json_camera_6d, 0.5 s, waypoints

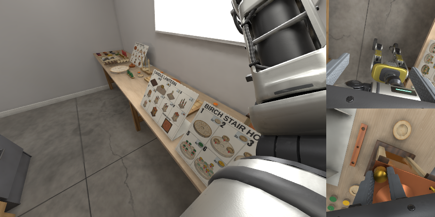R 419 7 485, 0 77 64, 35 -60 72, 24. L -277 -62 7, 0 77 64, 82 -37 44, 110. Base. Head -35 40. Camera 1371, 0 -77 -64
{"right": {"position": [0.419, 0.007, 0.485], "rotation": [-0.936, -0.226, 0.270, 0.352, -0.599, 0.719], "gripper": 0.024}, "left": {"position": [-0.277, -0.062, 0.007], "rotation": [-0.572, -0.525, 0.630, 0.820, -0.367, 0.440], "gripper": 0.110}, "base": [0.000, 0.000, 0.000], "head": [-0.609, 0.696]}

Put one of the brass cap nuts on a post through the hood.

{"right": {"position": [0.419, 0.014, 0.491], "rotation": [-0.936, -0.225, 0.271, 0.352, -0.600, 0.719], "gripper": 0.017}, "left": {"position": [-0.277, -0.062, 0.008], "rotation": [-0.572, -0.525, 0.630, 0.820, -0.366, 0.440], "gripper": 0.110}, "base": [0.001, 0.000, 0.000], "head": [-0.608, 0.696]}
